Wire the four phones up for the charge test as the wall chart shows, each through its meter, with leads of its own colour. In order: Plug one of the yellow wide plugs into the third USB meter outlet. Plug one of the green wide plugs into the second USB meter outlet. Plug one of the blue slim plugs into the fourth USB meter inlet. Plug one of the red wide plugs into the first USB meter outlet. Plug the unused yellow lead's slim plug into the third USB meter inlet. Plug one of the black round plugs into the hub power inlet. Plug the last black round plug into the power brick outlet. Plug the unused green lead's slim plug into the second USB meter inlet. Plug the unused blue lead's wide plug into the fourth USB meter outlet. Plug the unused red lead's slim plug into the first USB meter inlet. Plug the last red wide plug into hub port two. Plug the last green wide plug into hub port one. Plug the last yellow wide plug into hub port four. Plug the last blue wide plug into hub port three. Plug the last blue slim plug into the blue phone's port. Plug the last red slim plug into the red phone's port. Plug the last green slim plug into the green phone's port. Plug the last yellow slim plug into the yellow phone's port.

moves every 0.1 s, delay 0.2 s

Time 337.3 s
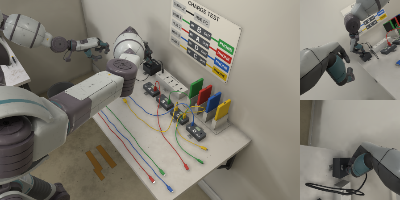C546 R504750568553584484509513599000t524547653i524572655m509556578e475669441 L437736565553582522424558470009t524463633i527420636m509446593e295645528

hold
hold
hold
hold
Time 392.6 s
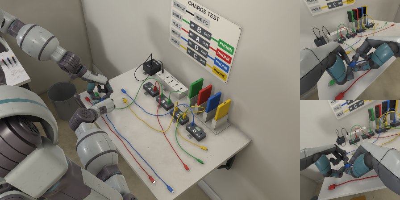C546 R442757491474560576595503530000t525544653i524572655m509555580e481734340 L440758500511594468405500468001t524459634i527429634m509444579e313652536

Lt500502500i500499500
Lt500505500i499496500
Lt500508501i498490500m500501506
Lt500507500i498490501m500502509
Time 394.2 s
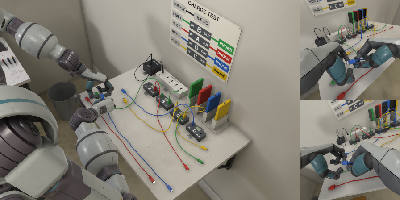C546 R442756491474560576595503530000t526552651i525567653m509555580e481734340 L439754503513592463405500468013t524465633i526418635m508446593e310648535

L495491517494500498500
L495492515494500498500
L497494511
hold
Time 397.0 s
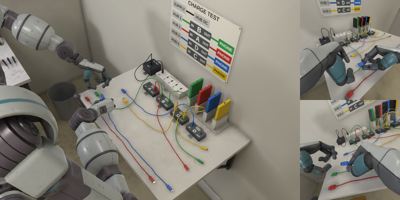C546 R442757491474560576595503530000t525554650i525564652m509555580e481734340 L436749510516587454405500468013t524465633i526418635m508446593e307642534

hold
hold
hold
hold
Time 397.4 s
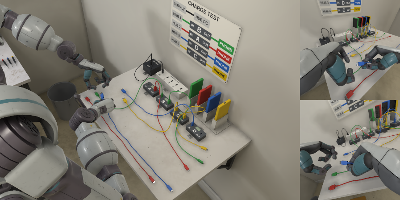C546 R442756491474560576595503530000t526556650i526560651m509555580e481734340 L436749510516587454405500468013t524465633i526418635m508446593e307642534

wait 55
R500500500499499500500
R499502499493499498500
R498503499485499495500e508495523
R497504499481499494500
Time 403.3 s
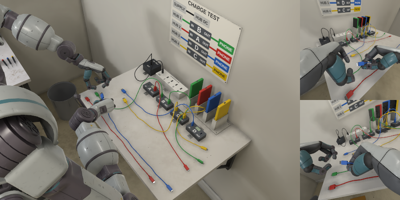C546 R442757490474563574595503531000t525553651i525567653m509555580e482734341 L436749510516587454405500468013t524465633i526418635m508446593e307642534

R498505499480499494500
R498506499479499493500e502496535
R497506500481499494500e501495536
R498510500487500496500e499497523
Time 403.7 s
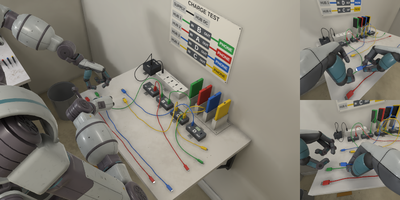C546 R441760489480582554595503531000t525553651i525565653m509555580e484732353 L436749510516587454405500468013t524465633i526418635m508446593e307642534

R499514499e497500507
R500510499e498501500
hold
hold
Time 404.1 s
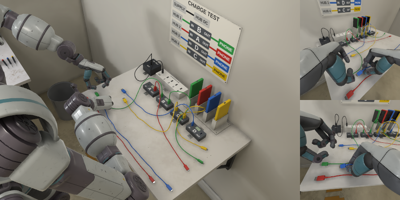C546 R441764488483588545595503530000t526552651i525565653m509555580e483731358 L436749510516587454405500468013t524465633i526418635m508446593e307642534

hold
hold
hold
hold
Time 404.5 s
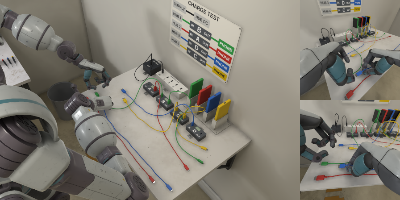C546 R441764489483588545595503530000t526552651i525565653m509555580e483731358 L436749510516587454405500468013t524465633i526418635m508446593e307642534

hold
hold
Rt496493502i499505502m500499507
Rt496489502i499510502m499499513
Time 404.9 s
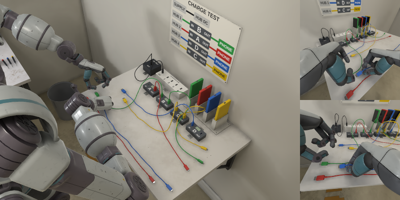C546 R441764488483588545595503530000t525551651i525566653m509555580e483731358 L436749510516587454405500468013t524465633i526418635m508446593e307642534

Rt496487501i498512501
Rt499487500i499512500
Rt500489500i499511500m500501502
Rt500492500
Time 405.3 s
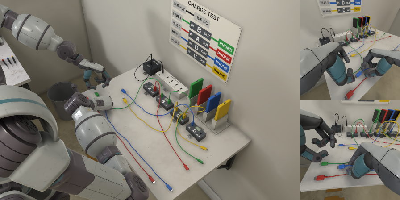C546 R441764489483588545595503530006t522539653i524577655m508554592e483731358 L436749510516587454405500468013t524465633i526418635m508446593e307642534

Ri499504500
hold
hold
hold
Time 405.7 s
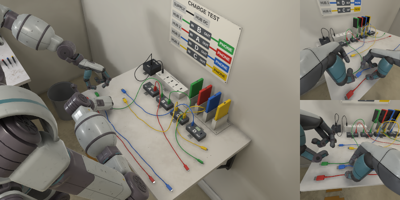C546 R441764489483588545595503530020t521530653i523586655m508555593e483731358 L436749510516587454405500468013t524465633i526418635m508446593e307642534

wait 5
R501496498
R502491496
R504483492
R505476488e510495494
R510471481e515492489
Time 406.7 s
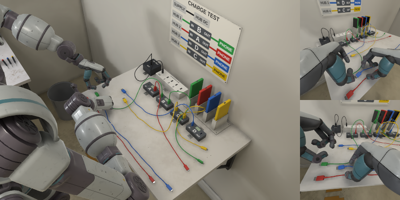C546 R441763488483588545595503530020t521530653i523586655m508555593e484731358 L436749510516587454405500468013t524465633i526418635m508446593e307642534

R514469475e518490484
R514473475e516491482
R512478479e513492485
R508487487
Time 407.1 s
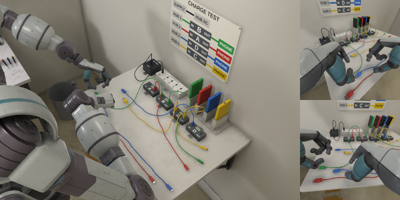C546 R445752481483588545595503530020t521530653i523586655m508555593e489729353 L436749510516587454405500468013t524465633i526418635m508446593e307642534

R503494495
hold
hold
hold
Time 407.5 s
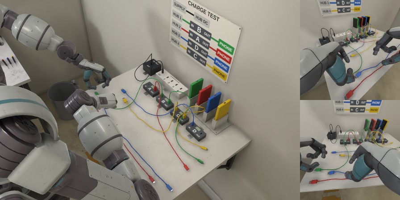C546 R448745474483588545595503530020t521530653i523586655m508555593e492726349 L436749510516587454405500468013t524465633i526418635m508446593e307642534

hold
R502498500502498501500t500502500i500498500 L499501497502498501500t500499500i500502500
R504495500504496502500t500501500 L499502496504496502500t500499499i500502499
R505494499505495503500t501507499i501493499m500500498 L500503495505496503500t500499500i500501500
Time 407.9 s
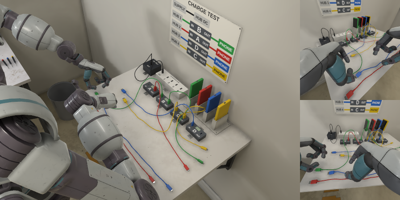C546 R448745475482587545595503531020t521530653i523586655m508555593e493726348 L436749510516588454406500467012t524465633i526419635m508446593e306642534

R505494499505495503500t500502500i500498500m500499500 L500503495505496503500t500499500i500502500
R506494499506495504500t500502500i500497500m500499500 L499504494506494504500t500501500i500500501
R508491500509493505500t500508498i501491498m500500497 L499505493509492505500t500499500i500499500
R510489499511491507500t500500501i500501500m500501500e518483467 L499506491512490506500i500499500e502515499
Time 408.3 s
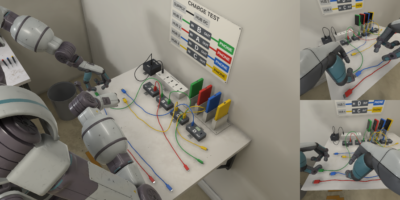C546 R450743475476584549593505537014t522534653i523582654m508554592e496724343 L436750508515591461407499462010t524464633i526420635m508446593e306643534

R512488498512489507500 L500506490513489507500
R512487498512489508500i499505501 L500506490513489507500
R512488499512489508500m500500501 L500506490514489507500
R512488500513489508500 L499508490514489508500
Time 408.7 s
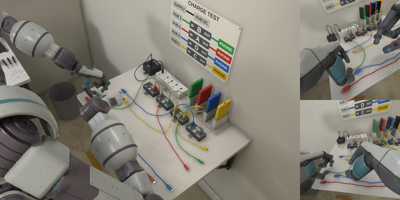C546 R453738475463574556587506550014t522534653i523582654m508555592e502718332 L435753505511597477414497449010t524464633i526419636m508446593e307648534

R512488500513489508500 L499508489513489508500
R511488499511491507500 L500507490512490507500
R507492499507494504500 L500504494508494505500
R503498499503498502500
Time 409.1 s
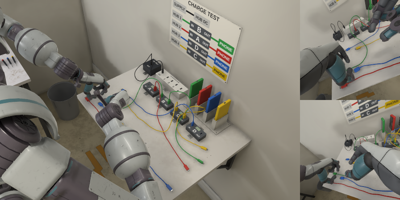C546 R457732475447559560578505563014t522533654i523582655m508555593e507711320 L435756502504600495423500436010t524463633i526419636m508446593e315656536

hold
hold
L499501500500500500500
hold
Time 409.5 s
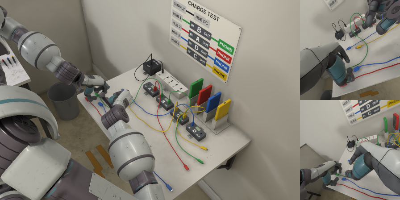C546 R458731475443556561575505566014t522533654i523582655m508555593e509708316 L435757502501600500426501433010t524463633i526419636m508446593e320661536

hold
hold
R497507505500499500500e501501506 L499511499500499501500
R494514510500498500500e499504510 L497521498500497501500
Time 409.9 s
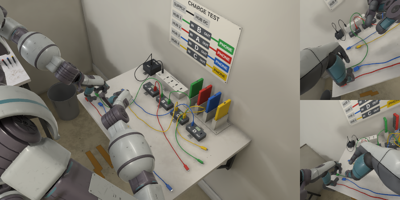C546 R458731475443555561575505566014t522533654i523582655m508555593e508708316 L435757502501600500426501433010t524463633i526419636m508446593e320661536

R492519512500498500500e497508512 L497526498
R493516511500498500500e496508510 L499522499
R496511507 L499517499
L500511499
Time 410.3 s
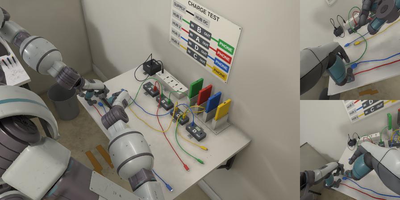C546 R455737479442555559574505568014t522533654i523582655m508555593e508711321 L434766501499600500428500431010t524463633i526419636m508446593e322665536

L500506500
hold
hold
hold
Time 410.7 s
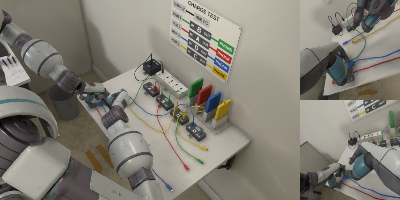C546 R455738479442555559573505568014t522533654i523582655m508555593e507711322 L434769501500600500428500431010t524463633i526420635m508446593e323667535

R500500500
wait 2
Lt500497500i500503500
Lt500496500i501505500
hold
Lt500497500i501505500
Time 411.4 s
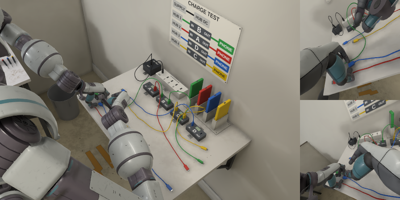C546 R455738479442555559573505568014t522533654i523582655m508555593e507711321 L434769501500600500428500431008t524462633i526420635m508446593e323667535

Li500505500
Lt500498500i499500500
L499501499t500497500
Lt500497500
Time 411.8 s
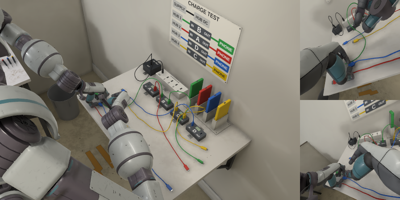C546 R455738479442555559573505568014t522533654i523582655m508555593e507711321 L434769501500600500428500431003t524458633i526425635m508446593e323667535

Lt500501500
Lt500499499i500503499m500500499
L500498500i500504499m500500497
L500494500t500498499m500500496
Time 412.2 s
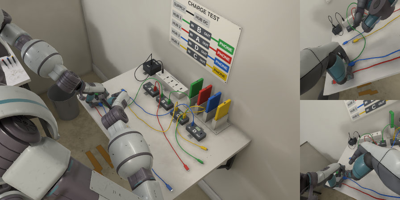C546 R455738479442555559573505568014t522533654i523582655m508555593e507711321 L434769501500600500428500431002t524457633i526424635m508446593e323667535

L501489500498500498500i500503499m500500496
L501487500493500493500t500497499m500500497
R495508505 L501488500489500490500i501503499m500500497
R486521514 L500489501488499489500t501496499i501504499m500500497
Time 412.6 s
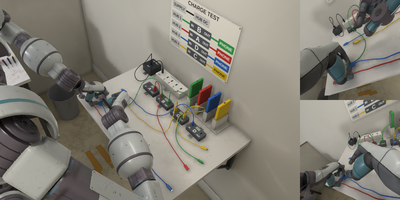C546 R455738480442555559573505568014t522533654i523582655m508555593e507711321 L434766501502600498428500431001t524457633i527426635m508446588e322666536

R480530520500499500500 L501489501488499488500t501495498m500500497
R480529521e481522519 L502489501488500488500t501494498i501505498m500499497
R486522515e485515514 L502491500490500491500t501494497i501506497
Re492508506 L501495500494500495500t501493497i501507497m500499498
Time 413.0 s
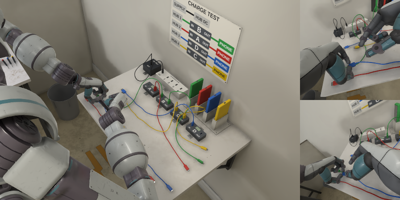C546 R449748486441555559572505569014t522533654i523582655m508555593e501719328 L435760500519596481428501431000t524456633i527426635m508445584e311658533

Lm500500498
R500500499 Lt501492496i501508496m500500497
hold
L500500501
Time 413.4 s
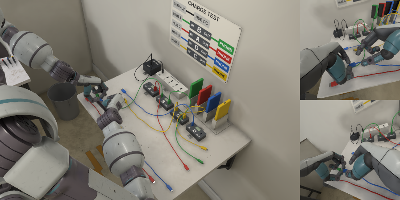C546 R447751488441555559573505569014t522533654i523582655m508555593e499721330 L436759500523594476428500431001t524456633i527426635m508445581e308656533

hold
hold
hold
R493505502499505495500
R487510505498509490500
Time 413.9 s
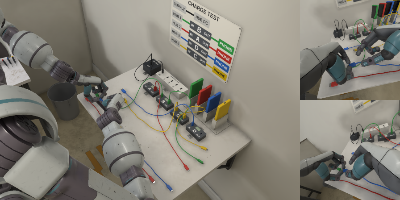C546 R447751488441555559573505569014t522533654i523582655m508555593e499721330 L436759500523594476428500431001t524456633i527426635m508445580e308656533

R483512508499509491500
R487510510500506494500e476518511
R491510509e486510510 Lm500499499
R495507507e493505507
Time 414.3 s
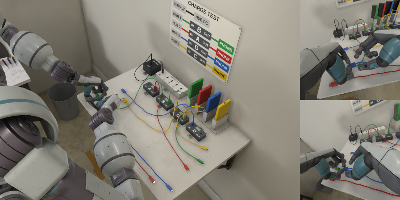C546 R443754490451561562578499562014t522534654i523582655m508555593e489729332 L436759500523594476428500431001t524456633i527426635m508445580e308656533

R498505503e496503504
Re498501501
hold
hold
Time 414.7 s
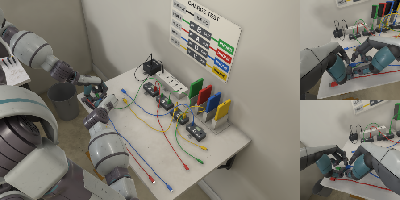C546 R441757493454562564580497560014t522534654i523582655m508555593e485731335 L436759500523594476428500431001t524456633i527426635m508444579e308656533

hold
hold
hold
R499499501500499500500t499505499i500498500
R499499501500498499500t500507499i501496500
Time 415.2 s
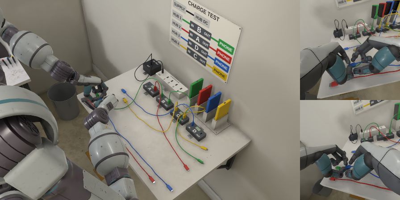C546 R441757493454562564580497560014t522534654i523582655m508555593e485731334 L436759500523594476428500431001t524456633i527426635m508444579e308656533

Rt500506500
Rt500504500i500496500
Rt500503500i500496500
Rt500504500i500496500
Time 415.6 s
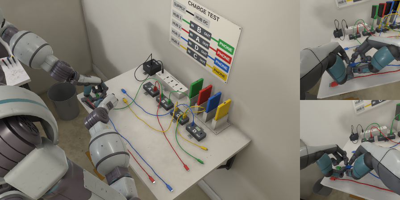C546 R441757493454563563579496562007t522539653i524579655m508555593e486731335 L436759500523594476428500431001t524456633i527426635m508444579e308656533

Rt500504500i501496500
Rt500502499i500498499
Rt501508497i502491497m500500497
Rt501515495i502485495m500499496
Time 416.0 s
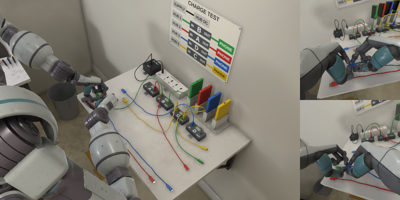C546 R441757493454563563579496562003t522542654i524576655m508555593e486731335 L436759500523594476428500431001t524456633i527426635m508444579e308656533

Rt502518494i503482494m500500496
Rm500500496
R500500500m500500496
Rm500500496
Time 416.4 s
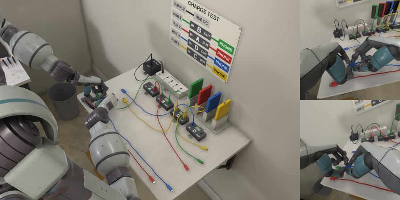C546 R441757493454563563579496562000t522544653i524574654m509554589e486731335 L436759500523594476428500431001t524456633i527426635m508444579e308656533

Rt505516495m500500497
Rt506516495
Rt507516495
hold
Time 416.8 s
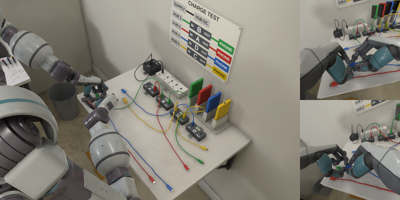C546 R441757493454563563579496562000t523544653i524574654m509555584e486731335 L436759500523594476428500431001t524456633i527426635m508444579e308656533

hold
Rt504516495
hold
hold
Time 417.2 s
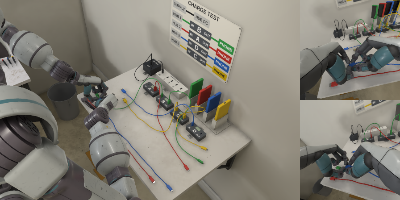C546 R441757493454563563579496562001t524543653i524574654m509555584e486731335 L436759500523594476428500431001t524456633i527426635m508444579e308656533

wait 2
Lt501496499i501505498
Lt500499500i500501500
L500500500t500501500i500499500
hold
Lt500502500i500498500
Lt500502500i500498500
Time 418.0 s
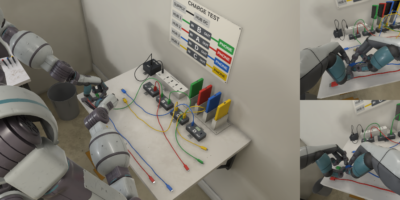C546 R441757493454563563579496562001t525543653i524574654m509555584e486731335 L436759500523594476428500431001t524456633i527426636m508444579e308656533

Lt500507501i499495500m500500501
Lt501510502i499493500m500501506
Lt501510501m500500507
Lt501508500i500498499m500500507
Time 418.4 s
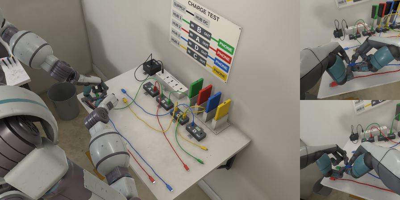C546 R441757493454563563579496562001t525543653i524574654m509555584e486731335 L436759500523594476428500431005t524459633i526423636m508444579e308656533

Lm500500507
Li500501500m500501506
Lm500501504
Lt501500500m500501502
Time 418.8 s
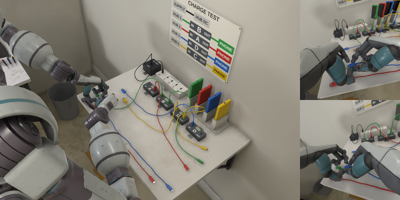C546 R441757493454563563579496562001t525543653i524574654m509555584e486731335 L436759500523594476428500431017t524469633i526418635m508445590e308656533

L500499500
Lt501499501
L497494503499500498500t501498501
L492485508495500495500t501498500
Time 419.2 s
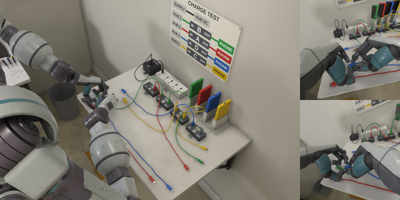C546 R441757493454563563579496562001t525543653i524574654m509555584e486731335 L436759500523594476428500431016t524469633i526418635m508446592e308656533

L485479516492500493500t501498500
L478478523491500492500t500498500
L480484521493500493500
L489492511496500496500t499499500
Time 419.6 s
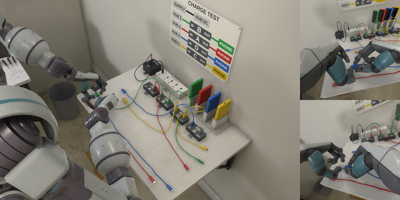C546 R441757493454563563579496562001t526543653i524574654m509555584e486731335 L432752504530590469428500431014t525466633i526418635m508446592e298646530

hold
hold
hold
hold
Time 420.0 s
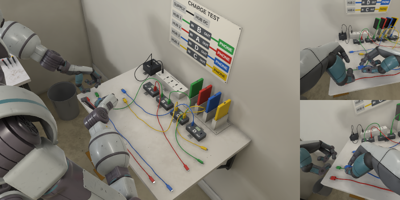C546 R440757493454563563579496562001t526543653i524574654m509555584e486731335 L428749508534587465428500431012t524465633i526418635m508446592e295643528

hold
R512488490496499498500
R524476480493499495500
R534466473491499493500e542466490
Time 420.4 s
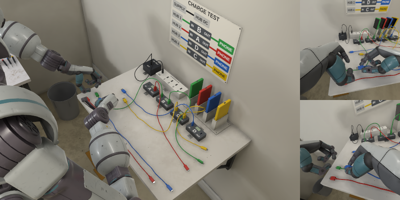C546 R441757493454563562579496562001t526543653i524574654m509555584e488730335 L428749508534587465428500431012t524465633i526418635m508446592e295643528

R534466470489499492500e543462491
R536464469489499492500e543459491
R536464470489499492500e540459490
R536465470488499492500e537458490
